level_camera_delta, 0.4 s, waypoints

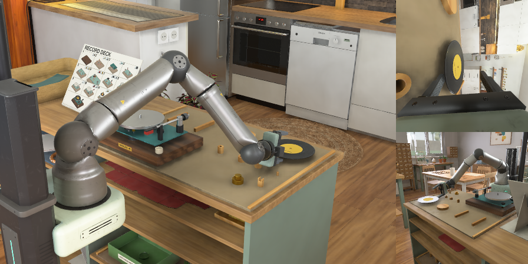R 300 719 1608, 55 26 79, 15 -97 21, 86. Base. Camera 784, 0 38 92, 100 -1 0

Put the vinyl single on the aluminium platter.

R506500508500500500500 B500500500
